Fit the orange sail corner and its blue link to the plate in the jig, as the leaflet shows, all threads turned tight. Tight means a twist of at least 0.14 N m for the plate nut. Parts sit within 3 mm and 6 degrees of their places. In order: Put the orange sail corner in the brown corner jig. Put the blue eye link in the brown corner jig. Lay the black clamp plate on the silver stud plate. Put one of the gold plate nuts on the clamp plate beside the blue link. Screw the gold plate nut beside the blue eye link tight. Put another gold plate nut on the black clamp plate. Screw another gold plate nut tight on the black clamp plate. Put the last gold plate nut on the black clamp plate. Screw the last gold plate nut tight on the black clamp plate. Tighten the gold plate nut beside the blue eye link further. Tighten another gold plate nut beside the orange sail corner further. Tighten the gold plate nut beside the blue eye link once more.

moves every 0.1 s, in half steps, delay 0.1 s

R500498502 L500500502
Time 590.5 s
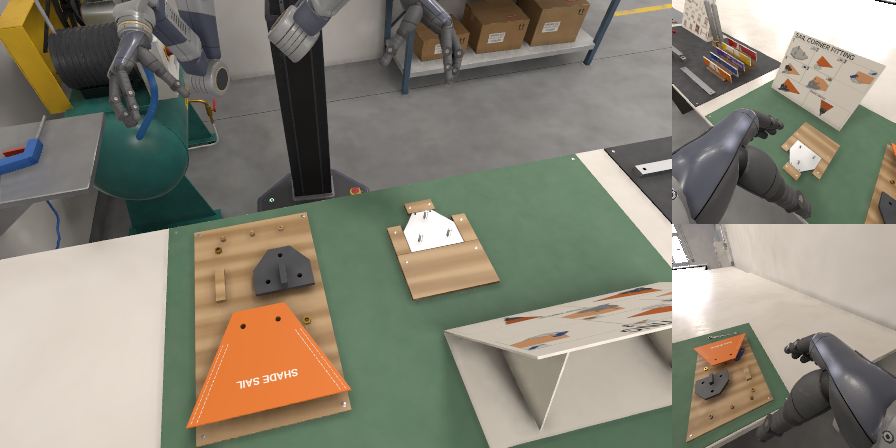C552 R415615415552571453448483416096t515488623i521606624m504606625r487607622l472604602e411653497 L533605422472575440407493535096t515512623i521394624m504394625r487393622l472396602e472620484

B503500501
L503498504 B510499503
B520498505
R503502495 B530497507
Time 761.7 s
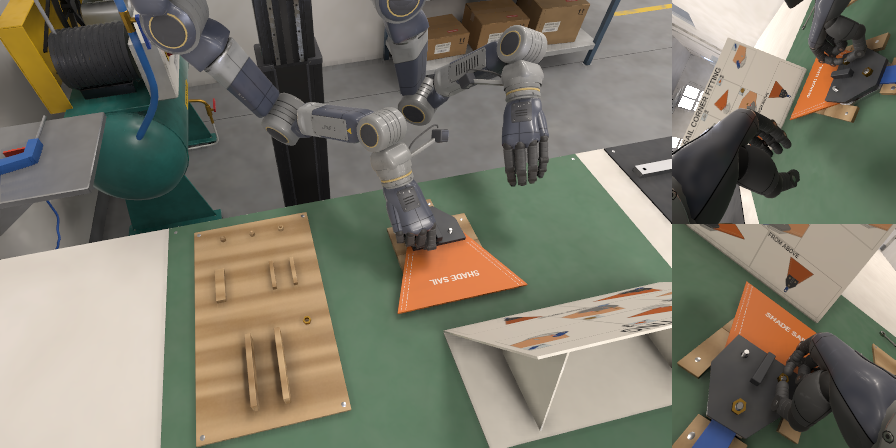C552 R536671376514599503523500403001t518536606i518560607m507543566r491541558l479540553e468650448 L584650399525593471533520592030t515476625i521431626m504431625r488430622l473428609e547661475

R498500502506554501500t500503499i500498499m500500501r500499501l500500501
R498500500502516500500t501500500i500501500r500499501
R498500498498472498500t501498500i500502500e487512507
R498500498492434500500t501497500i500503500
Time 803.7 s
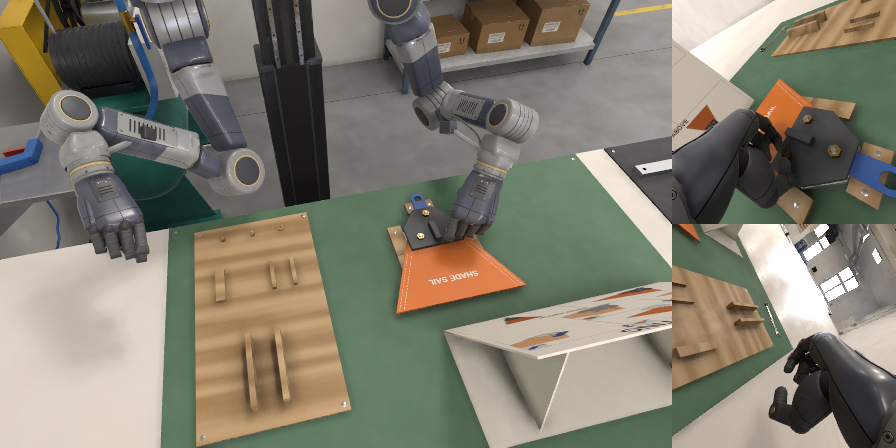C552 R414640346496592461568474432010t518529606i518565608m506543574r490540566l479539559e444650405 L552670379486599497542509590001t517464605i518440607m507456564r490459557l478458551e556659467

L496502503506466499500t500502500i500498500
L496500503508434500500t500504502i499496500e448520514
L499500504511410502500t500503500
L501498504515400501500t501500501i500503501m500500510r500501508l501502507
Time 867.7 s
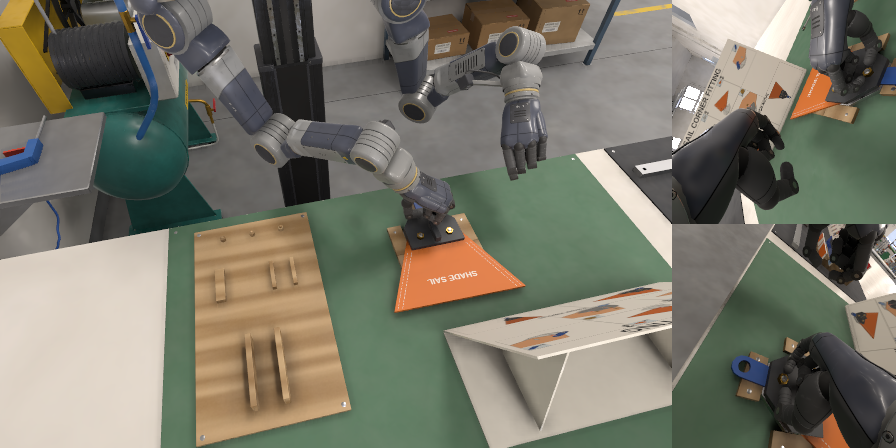C552 R541671390500600501600500501008t512531606i518564608m506544564r491541557l478541552e462653431 L583650398525592471533520592009t518470606i518436608m506457574r490460566l479461560e548661477

Ri499501501
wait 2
R498478502
R496456501
R485438499498506498500t502499500m500500504r499500503l500499501
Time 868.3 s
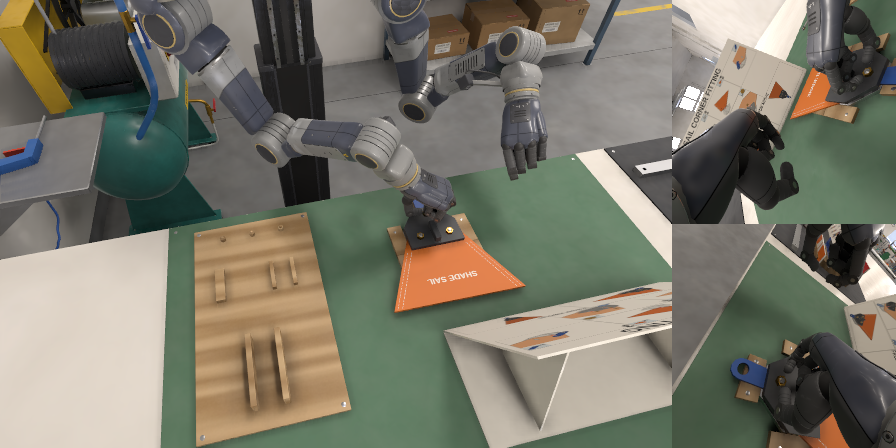C552 R541666390500600500600500501009t512531606i517565609m506544564r491541557l478541552e464651430 L584650399525592471533520592009t518470606i518436608m506457574r490460566l479461560e548661477

R471434495495516495500t503499500i500499499m500500506r499499504l501497503
R437448490489536486500t504499500m500500506r500498504l500498505
R405468484486554478500m500500506r500500505
R388478481488560472500t502500500e405552555
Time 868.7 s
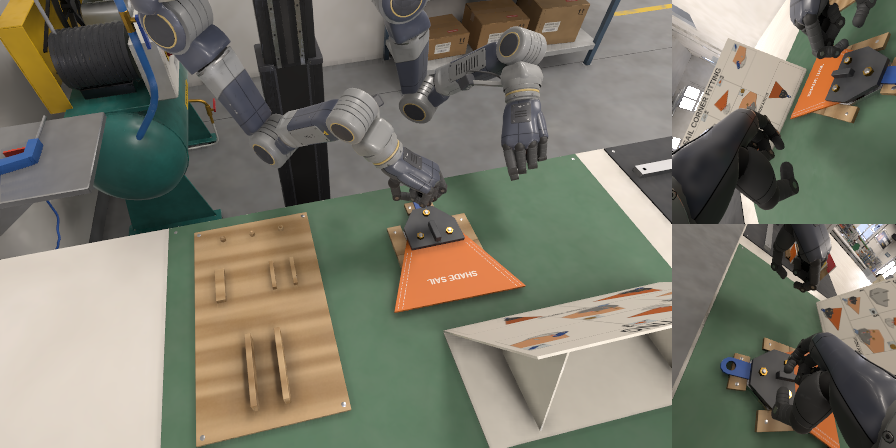C552 R532656387507600494598492481009t516530606i517565608m506543570r490539561l479539555e461654432 L584650399525592471533520592009t518470606i518436608m506457574r490460566l479461560e548661477

R388482481490560469500r500501503l501500502
R395484481492558471500m500500502r500500502
R405484484494552471500r500500502l500500502
R428486487495538476500l500500502
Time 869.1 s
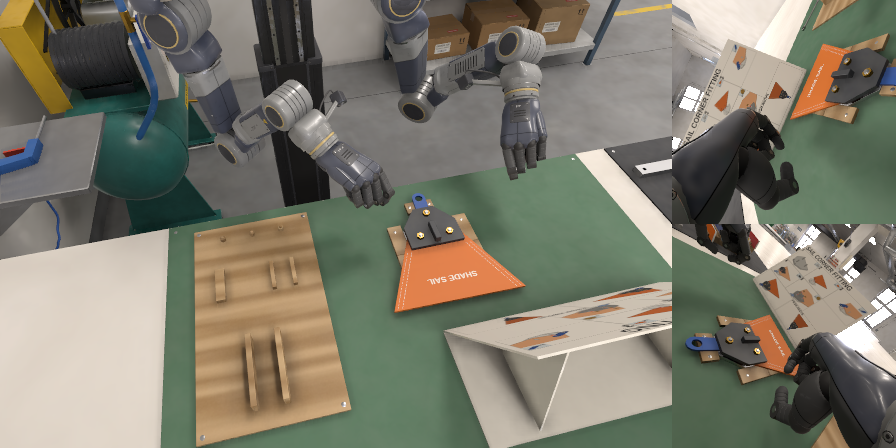C552 R509651382524595480576469442009t517530606i517565608m506543574r490540565l479539558e438663443 L583650399525592471533520592009t518470606i518436608m506457574r490460566l479461560e548661477

R451492491497526484500
R475496497500514492500
hold
R498500500
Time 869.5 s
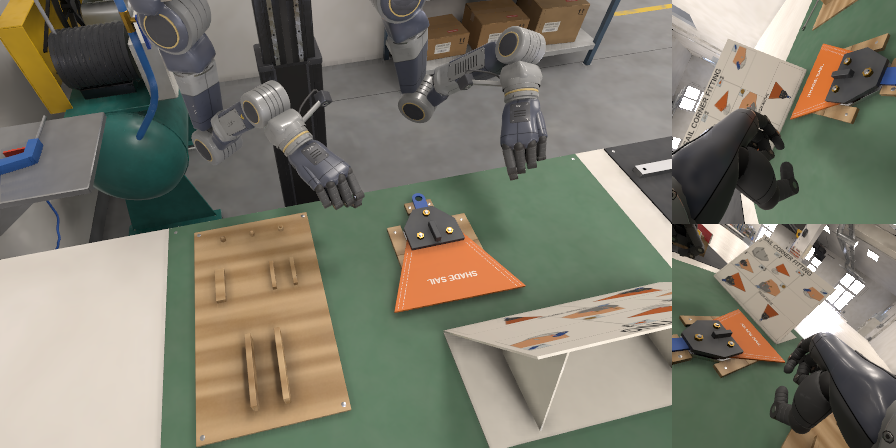C552 R501650380531592475561461431009t517530606i517565608m506543574r490540566l479539560e423665447 L583650399525592471533520592009t518470606i518436608m506457574r490460566l479461560e548661477

hold
hold
hold
hold
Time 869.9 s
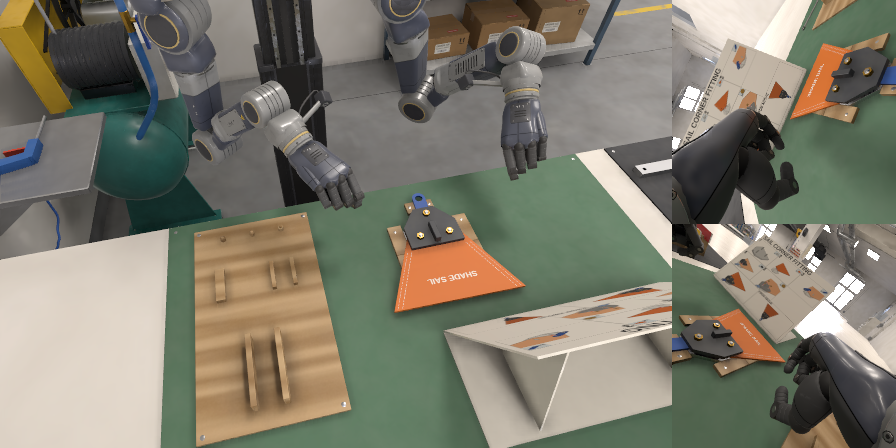C552 R501650380531592475561461431009t517530606i517565608m506543574r490540566l479539560e423665447 L584650399525592471533520592009t518470606i518436608m506457574r490460566l479461560e548661477

hold
hold
hold
hold
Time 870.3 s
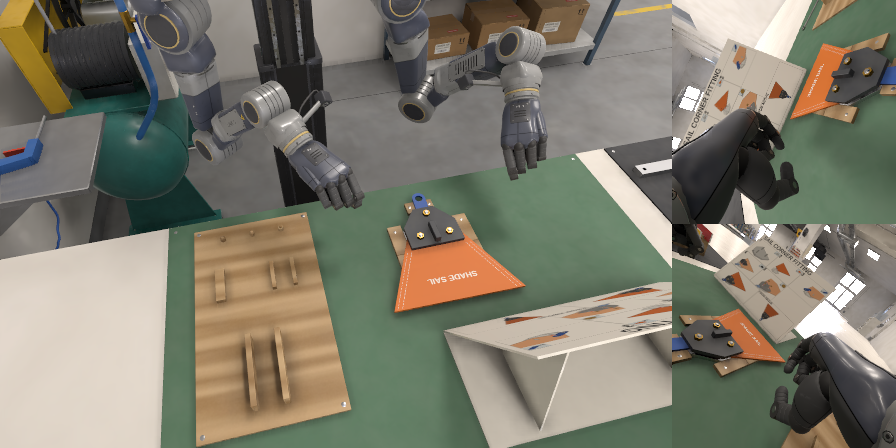C552 R501650380530592475561461431009t517530606i517565608m506543574r490540566l479539560e423665447 L584650399525592471533520592009t518470606i518436608m506457574r490460566l479461560e548661477

done
